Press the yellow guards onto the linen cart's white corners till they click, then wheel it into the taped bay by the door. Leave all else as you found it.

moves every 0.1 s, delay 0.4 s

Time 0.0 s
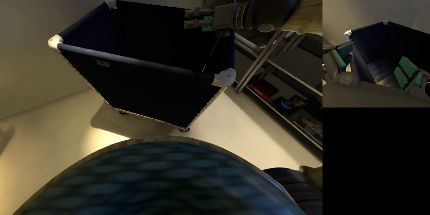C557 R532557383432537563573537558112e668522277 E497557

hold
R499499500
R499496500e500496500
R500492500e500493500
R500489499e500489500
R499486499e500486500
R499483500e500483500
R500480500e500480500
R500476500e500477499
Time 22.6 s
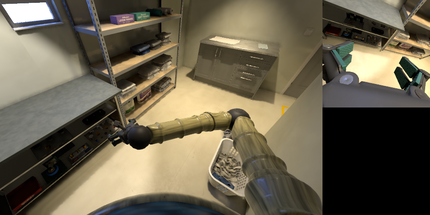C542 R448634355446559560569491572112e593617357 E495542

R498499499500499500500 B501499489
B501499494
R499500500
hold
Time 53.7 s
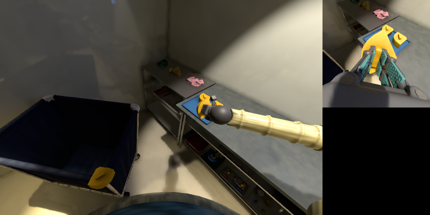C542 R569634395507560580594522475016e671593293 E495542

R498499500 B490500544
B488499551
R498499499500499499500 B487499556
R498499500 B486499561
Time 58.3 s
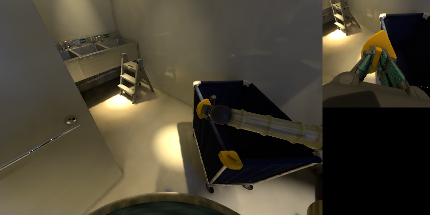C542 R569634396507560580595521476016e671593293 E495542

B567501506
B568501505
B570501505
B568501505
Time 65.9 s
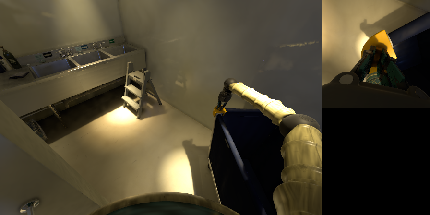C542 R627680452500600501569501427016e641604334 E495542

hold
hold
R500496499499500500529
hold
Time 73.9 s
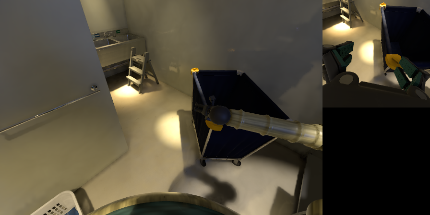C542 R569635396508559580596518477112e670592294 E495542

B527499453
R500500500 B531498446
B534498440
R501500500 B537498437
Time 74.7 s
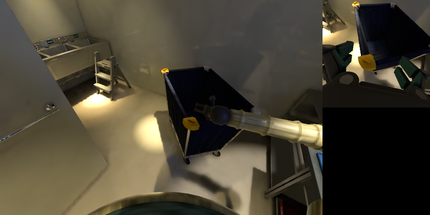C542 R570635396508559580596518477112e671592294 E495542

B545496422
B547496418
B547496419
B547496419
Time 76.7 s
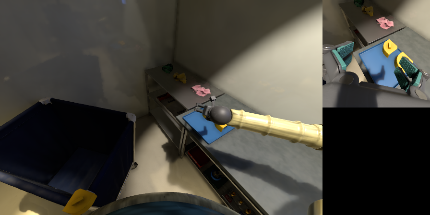C542 R569635396508559580596518477112e671592293 E495542

R498499499
hold
hold
hold
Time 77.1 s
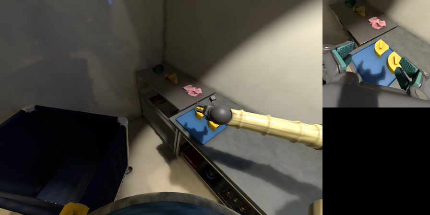C542 R569635396508559580596518477112e670592293 E495542

hold
hold
hold
hold
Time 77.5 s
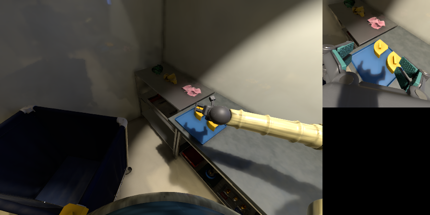C542 R569635396508559580596518477112e670592294 E495542

R502506512493499499500 B500500500
R505512525485497498500
R507517538477496498500
R509521545472495498500
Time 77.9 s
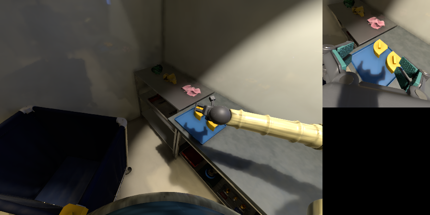C542 R569635396508559580596518477112e670592294 E495542

R510521547471494499500e474501541
R510521547471494500500e469505544
R510521546471494500500
R509519545472494501500
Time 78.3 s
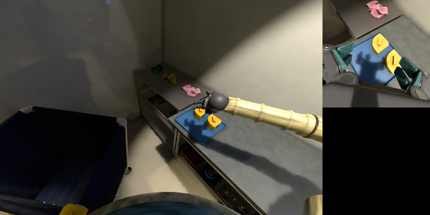C542 R572641409507578562597509478112e667591301 E495542

R508516537477494501500
R507512528483495501500
R504506515490498500500
R501502504
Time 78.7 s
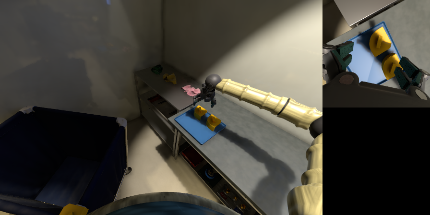C542 R577652430502597522599501485112e654592321 E495542

hold
hold
hold
R500500500
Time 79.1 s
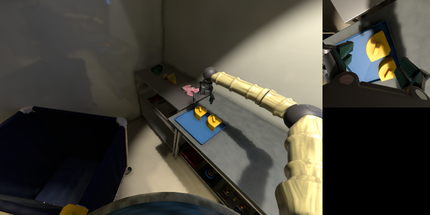C542 R579656440499600499600501490112e640593335 E495542

hold
hold
hold
R499511499500500500460
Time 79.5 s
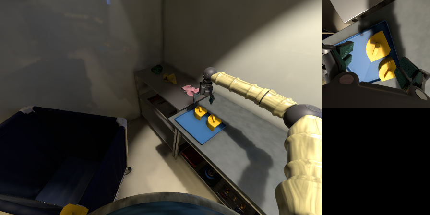C542 R580656440500600500600500490112e639593335 E495542

R499523499500501500460e499512499
R499529499500501500460e498516499
R499529499501501500460
R499525499501501500467
R499520499
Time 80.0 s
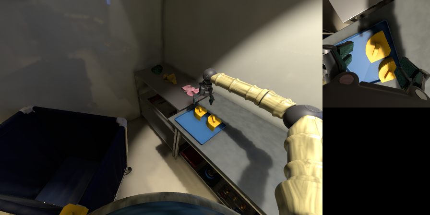C542 R580660440500600500599500490107e639593336 E495542

R499512499
hold
hold
R500498500500500500460
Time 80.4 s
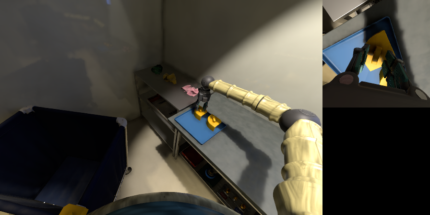C542 R580671440500600500599500488039e638599335 E495542

hold
R499499500
hold
hold
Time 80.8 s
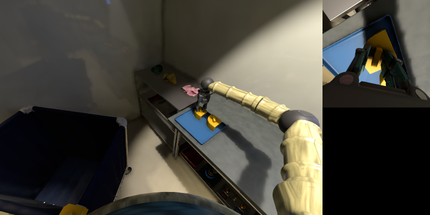C542 R580674439500600500599500488037e638600335 E495542

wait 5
R499483500
R498466500
R496453500501499499500e503482501
R492449499502495498500e502484501
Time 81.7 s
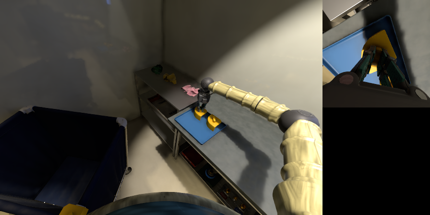C542 R580673439500600500599500488016e638600335 E495542

R477455502507486496500
R461466506512477494500
R451479507514472493500
R449487507515470493500
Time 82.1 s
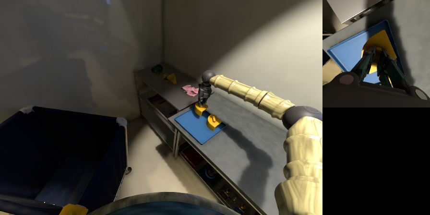C542 R578658440501600502600499490016e639595335 E495542

R448490507516468493500e489499509
R448491506516468492500e488501509
R447493504515469492500e487499510
R445494502514468492500e487498510
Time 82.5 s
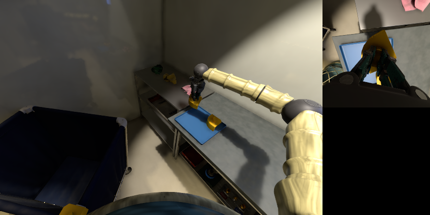C542 R562645442506598521596489524016e637588338 E495542

R444494500512467491500e482498513
R443494498511467489500e480495514
R442495497510468488500e477496515
R441497495509468488500
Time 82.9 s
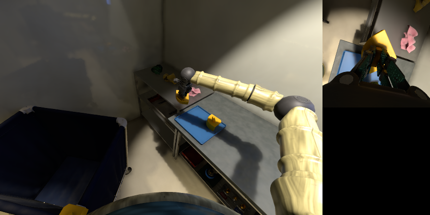C542 R538641445502589545572467561016e631587343 E495542

R439498493507467487500
R440499491506468486500e467491518
R440499489506468485500e464492518
R440501487505468485500e463488517
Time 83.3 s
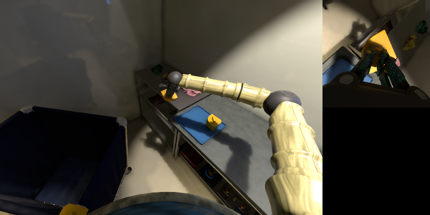C542 R513639445492582557527447580016e622586349 E495542

R441503485503468485500
R441505483501468485500e457488516
R443507482500468485500e457492514
R445510481499467485500
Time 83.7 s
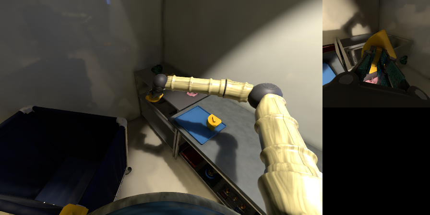C542 R486639441481580557474440575016e608582357 E495542

R446511479497467486500
R447513478496468486500
R447514477496468486500e446503507
R448515476495468485500e442509504
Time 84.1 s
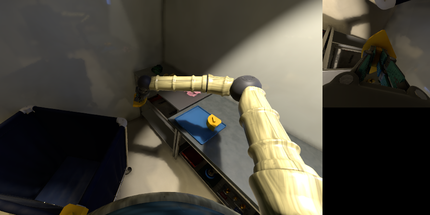C542 R461643434475585547429451550016e589577364 E495542

R449516476494468485500
R450515476494468486500
R451517475493469486500
R453518475493470485500
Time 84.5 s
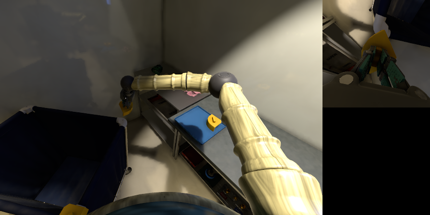C542 R437649425476593528405472510016e566574369 E495542

R460516478494474487500
R471511483496481491500
R485505491498489495500
hold
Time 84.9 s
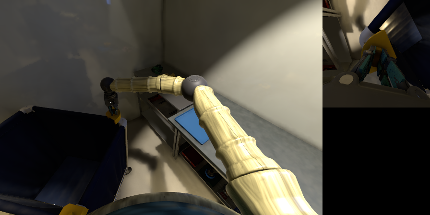C542 R414657414489599507407492465016e536578369 E495542

R501499500
hold
R501500500
R508500505
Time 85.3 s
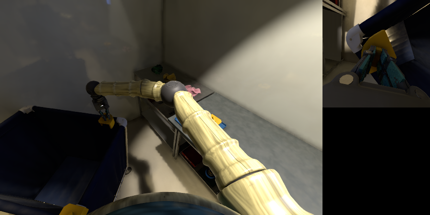C542 R404661408500600500417500444016e514582363 E495542

R517501512
R525501517499500500500
R529501519
R529501520
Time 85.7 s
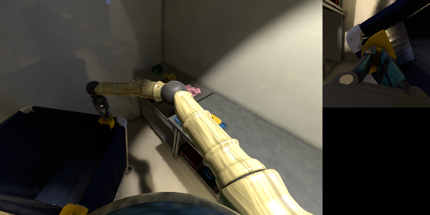C542 R405661409500600500417500444016e514582363 E495542

R529503519
R523511515
R516518511
R507522505
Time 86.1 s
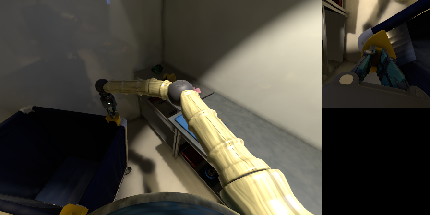C542 R416662416500600500417500444016e521582365 E495542

R502520501
R500512499
hold
hold
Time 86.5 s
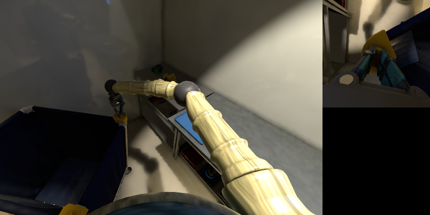C542 R425668422500600499417500444016e528585367 E495542

hold
hold
R500499500
hold
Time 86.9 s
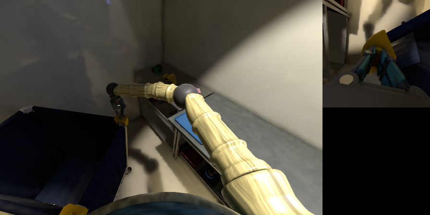C542 R425672422500600500417500444016e528588367 E495542

R501499500
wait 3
R500506500500501500500
R499512500
R499513500
R499510500
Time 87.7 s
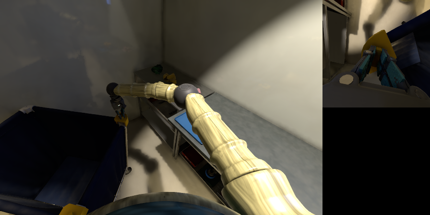C542 R425672422500600500417500444016e528588367 E495542

R500508499
R500508499
R500510499
R500514500
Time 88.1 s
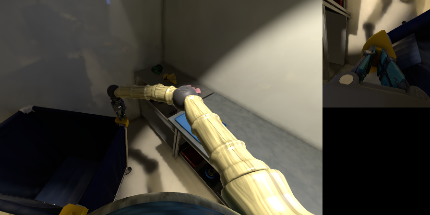C542 R425678422500600499417500445016e527591366 E495542

R500520500
R500525500
R500525500
hold
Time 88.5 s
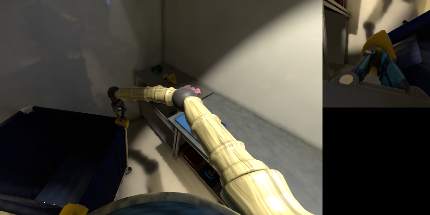C542 R425679423500600500417500445016e526592367 E495542

hold
hold
hold
R500511500
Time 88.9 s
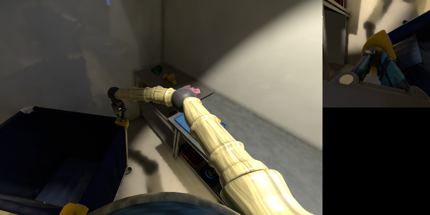C542 R424680424500600500417500445016e525593367 E495542

R500498500
R500495500
hold
hold
R500495500500500500529
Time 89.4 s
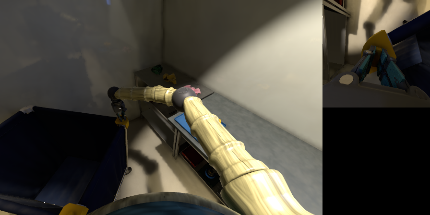C542 R425679422500600500417500445016e527592366 E495542

hold
hold
R500501499499500500500
hold
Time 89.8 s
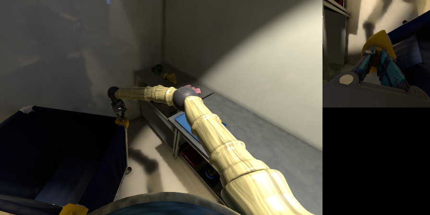C542 R425679422500600500417500445016e528591366 E495542

hold
R500492499
R500476499
R509467503504505504505e526475506
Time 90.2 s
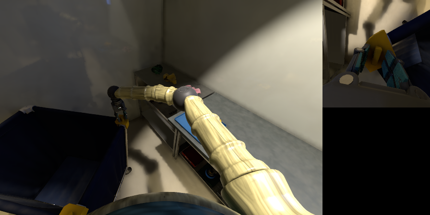C542 R425678422500600500417500445045e527591366 E495542

R525468509509514511500e555464510
R539476512512521517506
R545483513513523520500
R545487513514524521505
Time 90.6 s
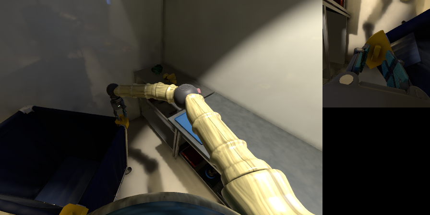C542 R427670423498600503415499447049e533585368 E495542

R545489513515525521500
R546490513514526521505e572508489
R548489512513526522500
R551491512512526522506
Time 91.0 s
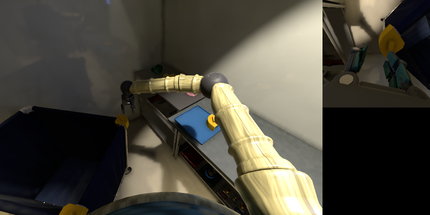C542 R444661428476593528405482476061e565574369 E495542

R552491511511527522500e560541478
R554493509509528522506e557549474
R556494508507528522500e550546472
R559495506505528523506e545542470
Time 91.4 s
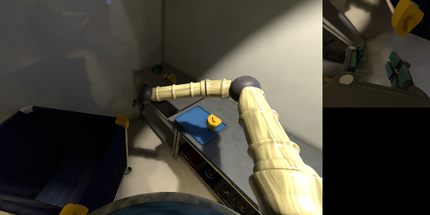C542 R463657433465576554410457503069e588577365 E495542

R562497504502528524500e544538467
R563497502500528524507e539532467
R564499500498527525500e536526467
R563501498496527525506e534520468
